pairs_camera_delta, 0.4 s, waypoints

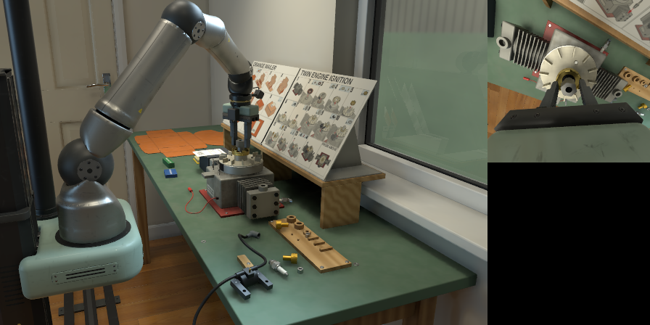R -9 -64 1406, 1 96 28, 78 17 -60, 40. Base. Camera 539, 0 -96 -29

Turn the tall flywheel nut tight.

position x=-1 y=+0 z=+0 rotation rx=+0.0 ry=+6.4 rz=+1.9 grip=-40 | base forward=+0 left=+0 turn_left=+0.0
